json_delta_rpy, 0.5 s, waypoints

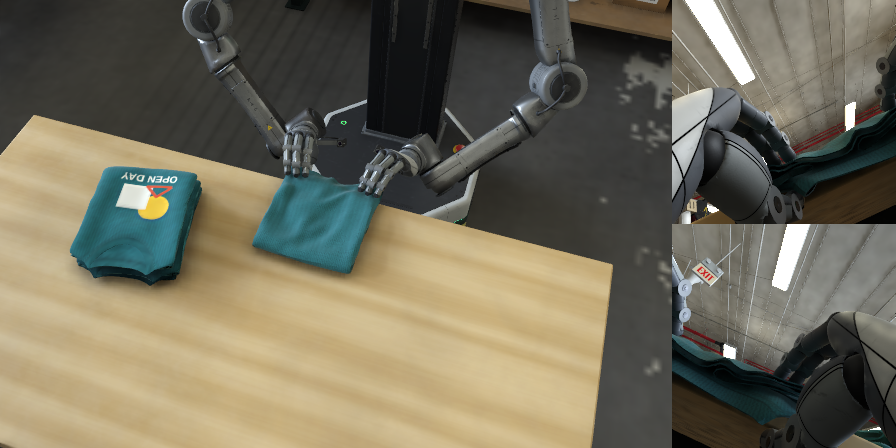R 608 -66 790, 95 26 -17, 17 0 98, 48, tips 13 19 134, 25 82 136, 6 84 135, -12 82 131. L 606 71 791, 95 -26 -17, -18 0 -98, 29, tips 16 -31 132, 24 -75 134, 6 -79 134, -11 -79 131. Base. Camera 1490 298 1908, -57 -19 -80, -31 95 0

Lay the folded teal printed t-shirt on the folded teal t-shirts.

{"right": {"position": {"x": -0.1, "y": 0.2, "z": -0.2}, "grip": 0.44, "thumb": {"thumb_x": 0.0, "thumb_y": 0.8, "thumb_z": 0.1}, "index": {"index_x": 0.0, "index_y": -1.0, "index_z": -0.6}, "middle": {"middle_x": 0.0, "middle_y": -1.4, "middle_z": -0.3}, "ring": {"ring_x": 0.0, "ring_y": -0.5, "ring_z": 0.0}}, "left": {"position": {"x": -0.1, "y": 0.0, "z": -0.2}, "grip": 0.15, "thumb": {"thumb_x": -0.4, "thumb_y": -4.8, "thumb_z": 0.3}, "index": {"index_x": -0.4, "index_y": 7.7, "index_z": 0.1}, "middle": {"middle_x": 0.1, "middle_y": 10.0, "middle_z": -0.1}, "ring": {"ring_x": 0.0, "ring_y": 12.6, "ring_z": 0.2}}, "base": {"forward": -0.2, "left": 0.0, "turn_left": 0.0}}
